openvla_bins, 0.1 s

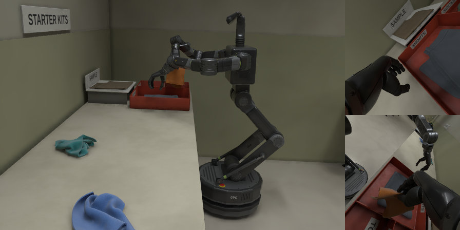R 33 -364 2398, -3 96 29, -1 29 -96, 0, tips 13 35 124, 23 51 126, 1 51 126, -13 48 122, -28 49 109. L -107 -185 2110, -11 94 32, 94 21 -28, 40, tips 15 -19 124, 21 -74 125, 4 -74 125, -13 -75 122, -27 -77 109. Base. Camera 602, 4 -96 -29

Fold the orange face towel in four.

128 131 128 128 128 128 0 128 128 128 128 128 128 128 128 128 128 128 128 128 128 128 128 128 128 128 128 128 107 128 128 128 128 128 128 128 128 128 128 128 128 128 128 128 128 128 128
